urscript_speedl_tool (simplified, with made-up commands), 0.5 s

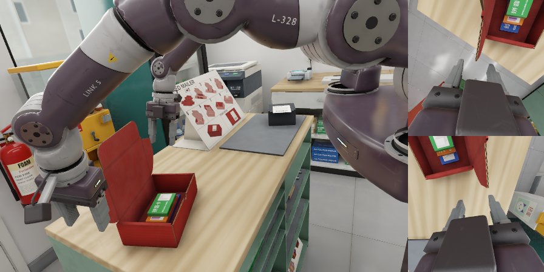R -175 288 738, -20 97 -15, -96 -16 22, 57. L -267 292 383, -14 96 23, 97 18 -16, 55. Base. Camera 432, -5 37 93, 99 14 0

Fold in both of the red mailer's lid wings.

right: speedl(in_tool([0.010, 0.050, 0.022, -0.02, 0.05, -0.11]), a=5)
right: rq_move(101)
left: speedl(in_tool([0.000, 0.000, 0.000, 0.00, 0.00, 0.00]), a=5)
left: rq_move(105)
set_base([0.000, 0.000, 0.000])
